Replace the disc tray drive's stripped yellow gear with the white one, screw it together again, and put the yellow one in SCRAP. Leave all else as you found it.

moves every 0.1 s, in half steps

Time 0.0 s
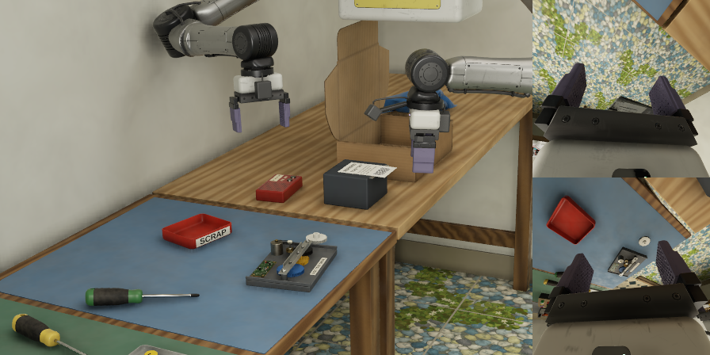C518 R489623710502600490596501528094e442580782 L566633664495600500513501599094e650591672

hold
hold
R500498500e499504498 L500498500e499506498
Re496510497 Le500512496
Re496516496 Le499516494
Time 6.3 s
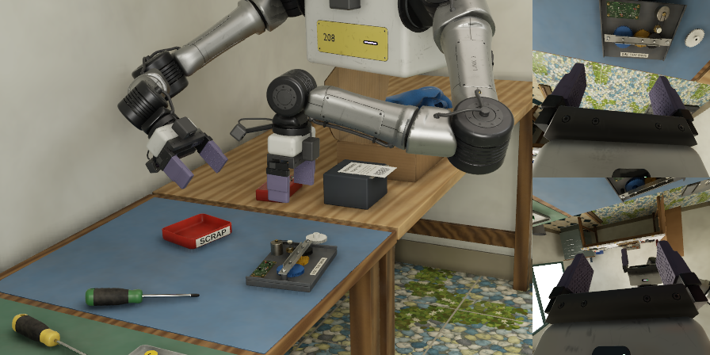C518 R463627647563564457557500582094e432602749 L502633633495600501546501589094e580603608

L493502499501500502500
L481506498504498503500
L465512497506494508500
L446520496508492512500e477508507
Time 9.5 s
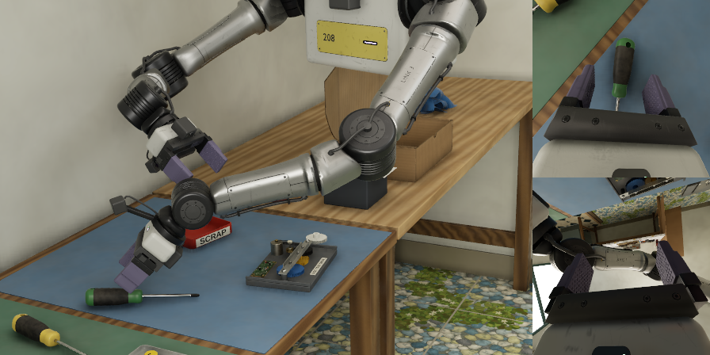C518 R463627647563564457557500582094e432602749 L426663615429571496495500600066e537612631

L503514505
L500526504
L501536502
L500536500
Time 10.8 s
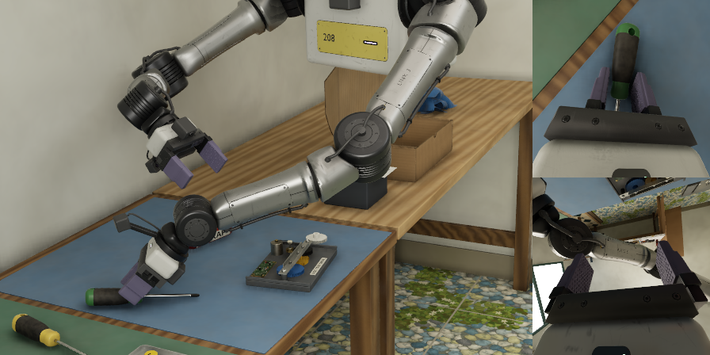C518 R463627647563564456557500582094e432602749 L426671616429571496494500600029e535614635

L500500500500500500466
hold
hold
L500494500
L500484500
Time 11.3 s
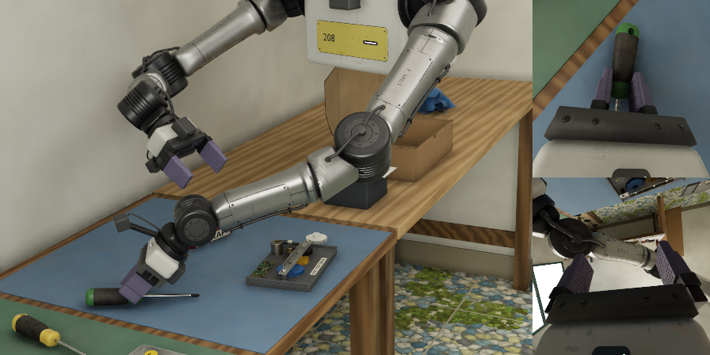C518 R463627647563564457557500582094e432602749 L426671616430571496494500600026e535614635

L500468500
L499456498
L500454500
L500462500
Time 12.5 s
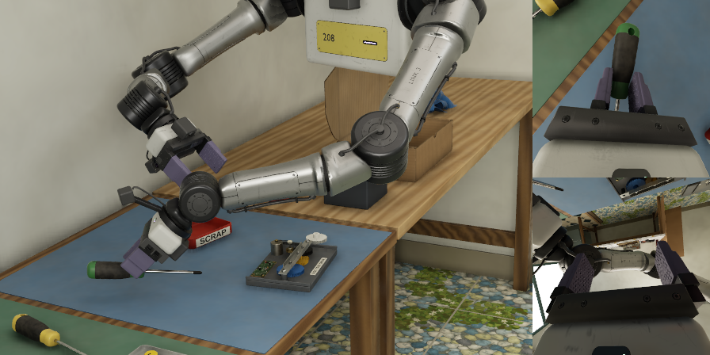C518 R463627646563564457557500582087e433602748 L429659617426567500499499600026e542612628

R500502487500500500460 L559480510507520523500
R501502484500500500467 L569476512508524525500
R501502484 L570474514509526527500
R501502484 L573474515510528529500
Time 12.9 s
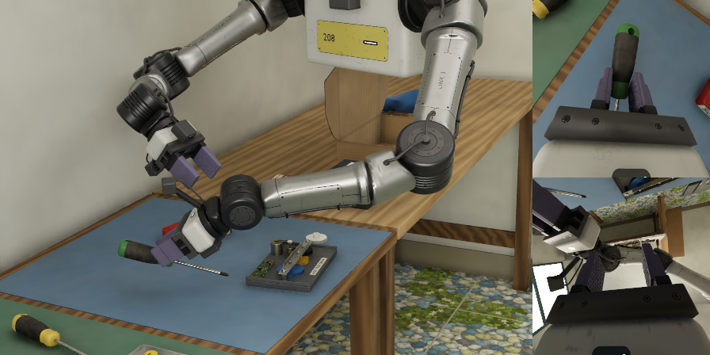C518 R463628643563564457557500582051e434601745 L444654620416552517517495598026e560616621

R499502485 L574474514510528529500
R499502485 L574474514508526529500
R499502485 L575472516508526529500
R502502486 L575472516510526529500
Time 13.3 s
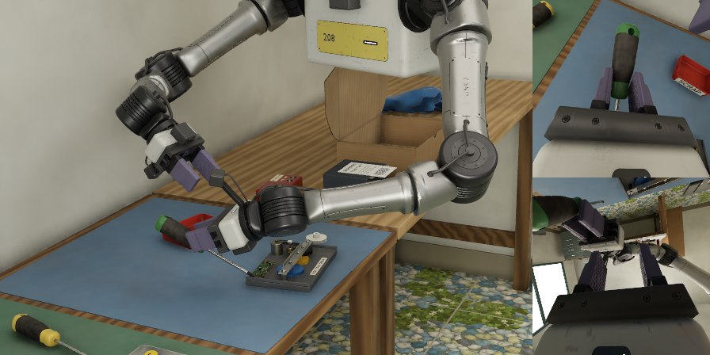C518 R463628640563564457557500582050e435601742 L460648623413533536536494593026e577621621

R501504484 L574472514510526529500
R503504483 L572472513507526528500
R504506482 L566476511506524526500
R514516479 L552480510505518520500
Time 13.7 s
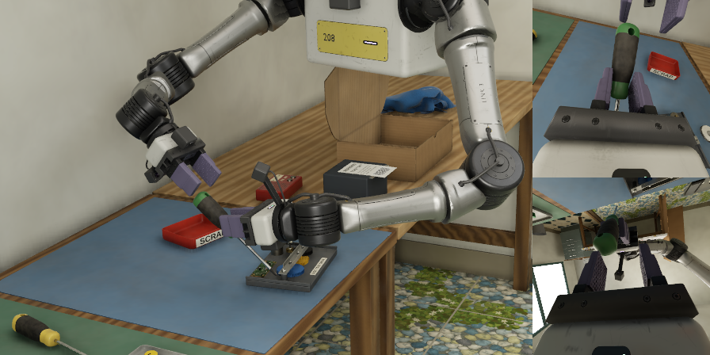C518 R464629636563564457557500582050e437601739 L474643625416514552552498585026e589627626

R524528477 L535488507505512513500
R534536474 L517494503
R537538472 L504498500501504502500
R531532477
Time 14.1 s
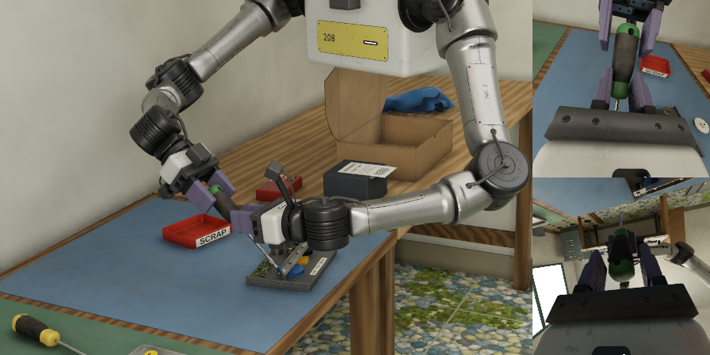C518 R471636631563564457556500583050e442604733 L478641626418510556556500583026e592628628

R521522485 L498500501
R510510493
hold
hold
R498500501500500500460
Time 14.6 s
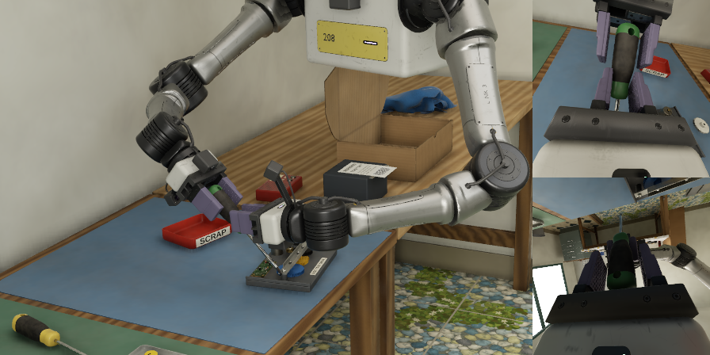C518 R473638630563564457557500582050e444605731 L477641626418510556556499583026e592628627

R498500501500500500460
R500500500500500500460
hold
hold
R500500500500500500460
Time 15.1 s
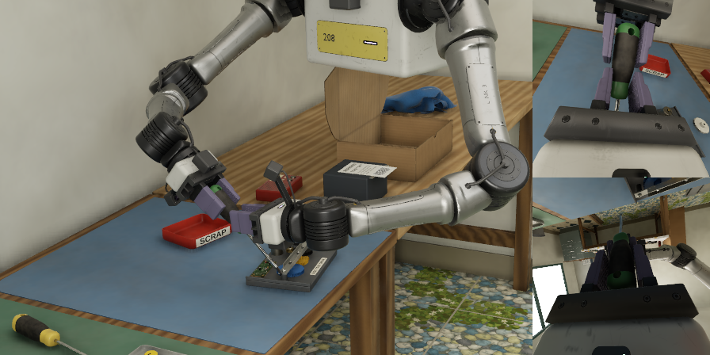C518 R473638630563564457557500582033e444605731 L477641626418510556556499583026e592628627

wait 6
L500500500500500500520
hold
hold
hold
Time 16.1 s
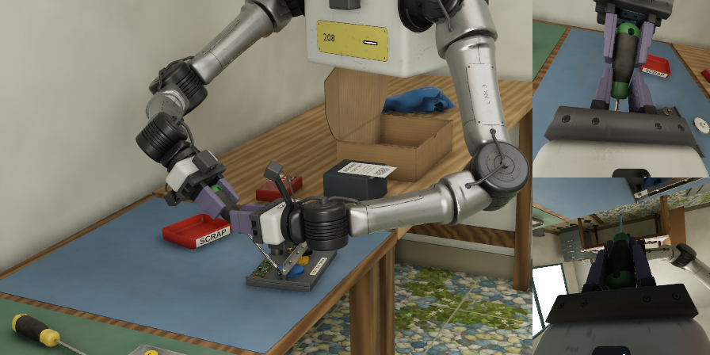C518 R473638630563564457557500582033e444605731 L477642626418510556556499583028e592628627

hold
hold
hold
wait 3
R498498501501500502500 L502498499
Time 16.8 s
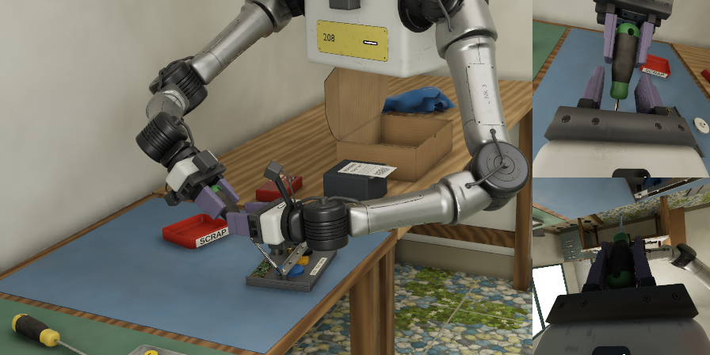C518 R473638630563564457557500582033e444605731 L477641626418510556556499583046e592628627

R495494503505500506500 L504492496
R488490506509500513500 L512486492
R483484511515500521500 L520480490499498498500
R486476512519504524500 L528488497496496493460
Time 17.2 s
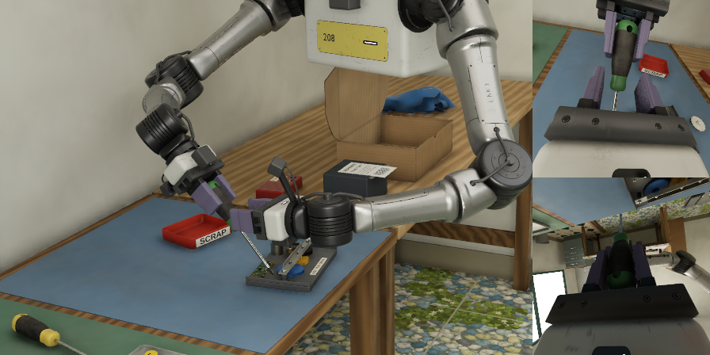C518 R470637631557573461557500582033e442600731 L480639625418511556556499583046e595627626

R498472510521508523500 L535502507493494486460
R513472507522514522500 L545520518489492479460
R529470503522520518500 L551538526484490472500
R540468500522524516500 L555548533484488468460
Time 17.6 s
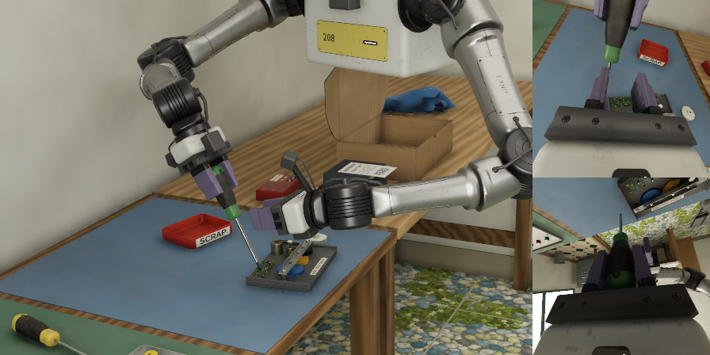C518 R472631633541586469565497576033e439590727 L488642628417527549551498586031e606620622

R543470496521528514500 L554548536483488466500
R542474494521528514500 L556548535483488466500
R541478493521528514500 L555548533481488467500
R543480492521528514500 L556546535483488466500
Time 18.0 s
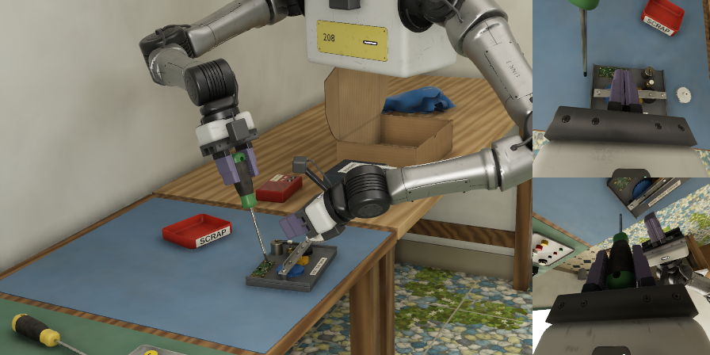C518 R481625632525594476579495561033e442582720 L500653636423552537542498591000e615609616

R542486490521528514500 L553542534485488470500
R539490489522526513500 L545538527486490473500
R538494487522526513500 L531528518490492480500
R537498485521526514500 L518516509492494488500
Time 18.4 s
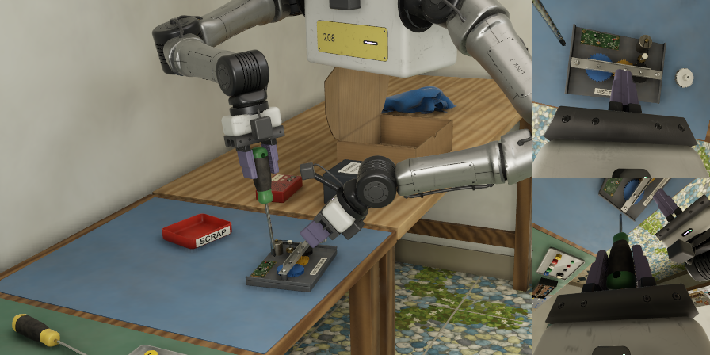C518 R490623630511599488590495543033e451576709 L509660642432569526535499594000e619608618

R535500485519526515500
R529500487515522512500
R522500491511516508500
R511500495507510505500
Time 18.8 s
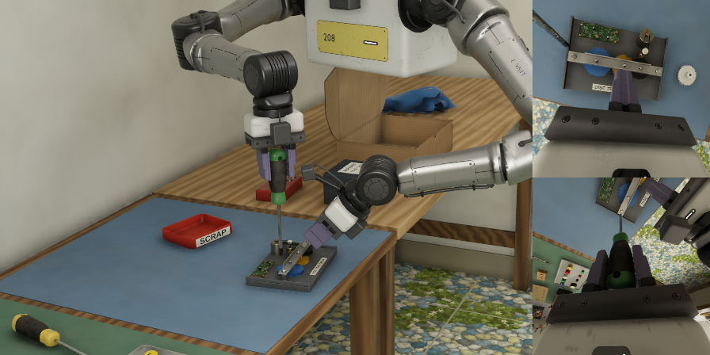C518 R496623627501600498596499528033e461574701 L510661642433571524534500594000e619609618

R504500498
hold
hold
hold
R500508500499500498500 L500506500
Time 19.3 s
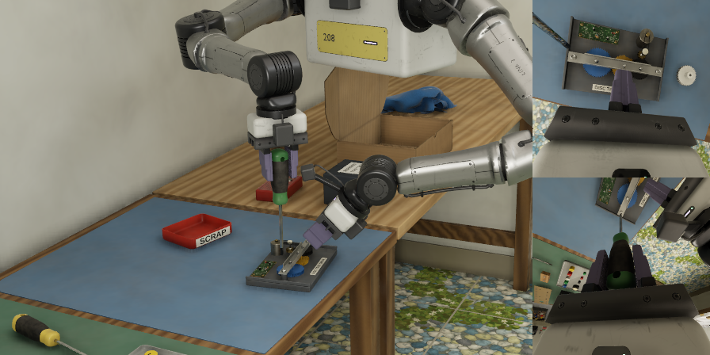C518 R497623627500600500596500526033e462573701 L510661642433571524534500594000e619609618

R501518502496500497500 L500514500
R499522503495500498500 L500526500502502499500
R499520503493506499500 L502532499
R498512501496540500500 L502532499
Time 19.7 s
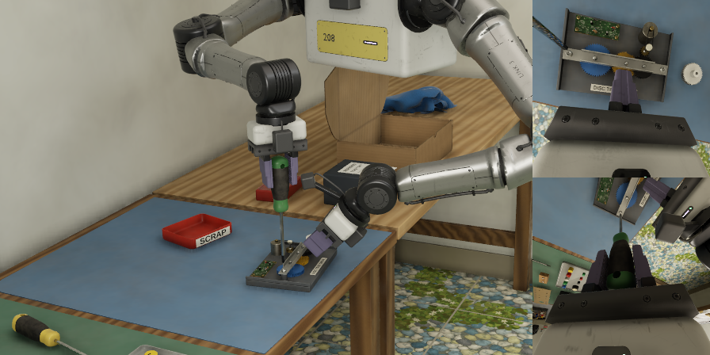C518 R497627627501600496597500525033e460576702 L510666642434571525535499594000e619611619

R500506500499578498500 L502528499
R501502497500598500500 L500520500
R499502498500602500500 L500514500
R499500498500600500500 L500510500
